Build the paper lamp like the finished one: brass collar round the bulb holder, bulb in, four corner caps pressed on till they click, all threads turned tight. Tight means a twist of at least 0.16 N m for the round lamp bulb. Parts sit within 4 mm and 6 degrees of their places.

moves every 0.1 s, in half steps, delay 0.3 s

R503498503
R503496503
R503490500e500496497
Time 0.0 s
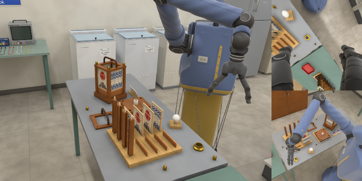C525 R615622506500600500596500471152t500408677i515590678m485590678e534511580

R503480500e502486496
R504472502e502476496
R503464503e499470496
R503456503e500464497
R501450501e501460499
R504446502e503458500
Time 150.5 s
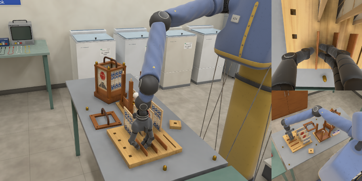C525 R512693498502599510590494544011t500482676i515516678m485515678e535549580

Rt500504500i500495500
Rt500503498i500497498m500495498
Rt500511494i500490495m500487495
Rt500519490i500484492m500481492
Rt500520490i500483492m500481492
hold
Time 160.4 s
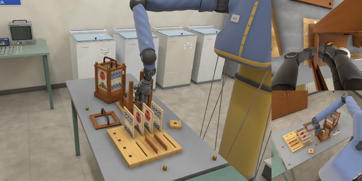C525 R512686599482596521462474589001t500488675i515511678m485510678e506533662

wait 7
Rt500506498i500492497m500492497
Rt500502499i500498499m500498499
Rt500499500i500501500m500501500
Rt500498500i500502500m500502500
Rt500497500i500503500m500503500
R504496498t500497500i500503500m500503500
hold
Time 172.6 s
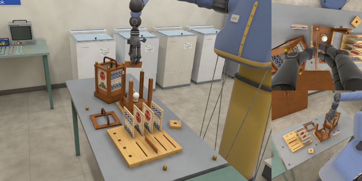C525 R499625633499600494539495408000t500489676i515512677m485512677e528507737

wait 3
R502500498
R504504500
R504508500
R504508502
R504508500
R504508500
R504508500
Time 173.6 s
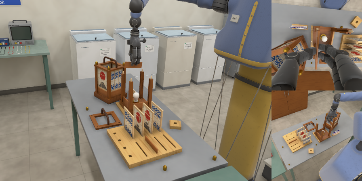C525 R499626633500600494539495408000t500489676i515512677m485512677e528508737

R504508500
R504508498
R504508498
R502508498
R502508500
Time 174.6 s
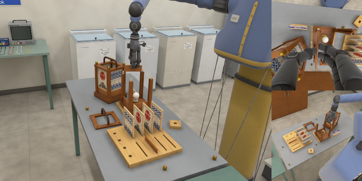C525 R499632634500600495539495408000t500489676i515512677m485512677e527511736

R504494500
hold
R502490498
hold
hold
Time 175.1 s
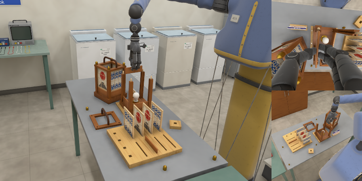C525 R499634634500600495539495408000t500489675i515512677m485512677e527512736

hold
R504478500
R504460500
R504452498
R504456498
R500464494504500498500
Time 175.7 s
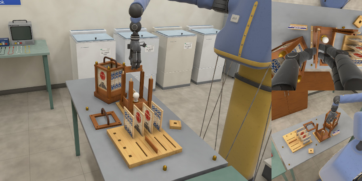C525 R499632634499600494539495408000t500489675i515512677m485512677e528511737

R498480494508502498500
R500500494
R502512498
Re500500500
R504500500
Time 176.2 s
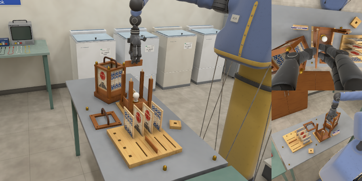C525 R499622633500600497539497408000t500489675i515512677m485512677e527507736

hold
hold
hold
hold
hold
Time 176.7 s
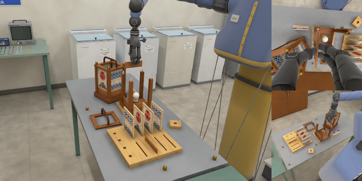C525 R499624633500600498538498408000t500489675i515512677m485512677e527507734

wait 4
R504486500498498506500
R506478500496498512500
R506484500496500512500
R506498500498500510500
R504510500
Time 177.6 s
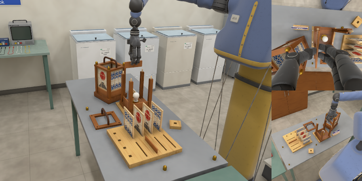C525 R499624633499600497539498408000t500489675i515512677m485512677e527507735

R502512498
R502508498
hold
hold
hold
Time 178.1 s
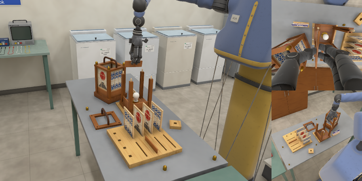C525 R499624633492600495539499408000t500489675i515512677m485512677e529508738

hold
hold
hold
hold
hold
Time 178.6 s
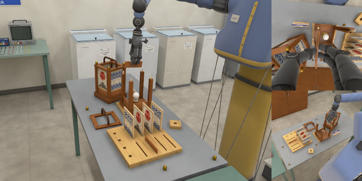C525 R499625633492600495539499408000t500489675i515512677m485512677e529508738

Rt500519491m500482492
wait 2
R502498498
R502504498
R504508500
R504508500
R504508500
R502508498
R502508498
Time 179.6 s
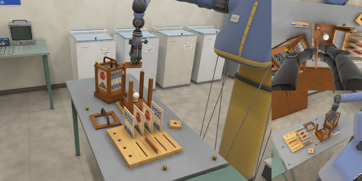C525 R499626633492600495540499408000t500489676i515512677m485512677e528509738

R502508498
R504508500
R504508500
R504510500
R504510498
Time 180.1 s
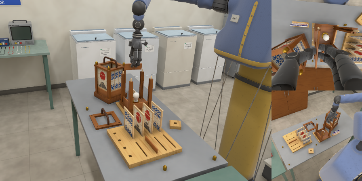C525 R499629633492600495540499408000t500489676i515512677m485512677e528510737

R504508498
R504506498
R506508500
R506508500
R506508500e502502504
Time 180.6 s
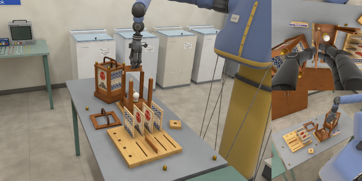C525 R499632633492600495540499408000t500489676i515512677m485512677e528512737

R502494500e504502508
hold
hold
hold
R504496498
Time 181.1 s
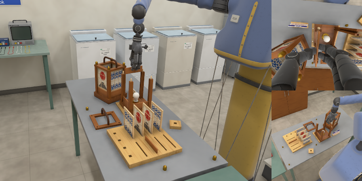C525 R499634634492600495540499408000t500489676i515512677m485512678e527512737

hold
R504486498
R504470500
R504456500
R504450498
R504456496
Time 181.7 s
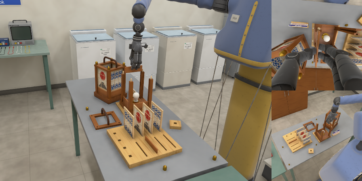C525 R499633634492600495540499408000t500489676i515512677m485512677e528512737

R502470496
R500488496
R500506496
R502512498
hold
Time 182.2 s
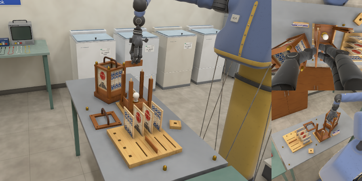C525 R499623633492600495539499408000t500489676i515512677m485512677e529509739

hold
hold
hold
hold
hold
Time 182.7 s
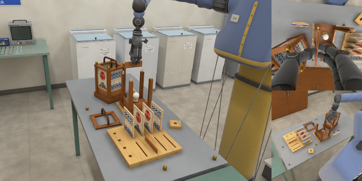C525 R499624633492600495539499408000t500489676i515512677m485512677e529510738

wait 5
R506486500496500506500
R506478498492498510500
R506484500492498510500
R506500500496500506500
R504510498498500504500
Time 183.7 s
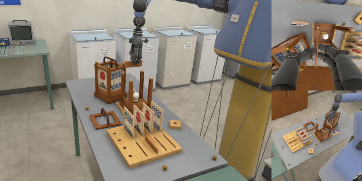C525 R499623633489599493540498408000t500489676i515512677m485512677e529510739

R502512498e504506506
R502508498e504498506
Re502500502
R504496500
hold
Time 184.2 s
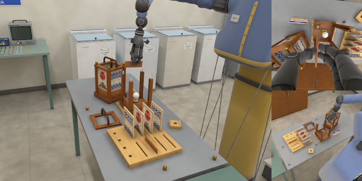C525 R499624633485598490540497409000t500489676i515512677m485512677e532511743

hold
hold
hold
hold
hold
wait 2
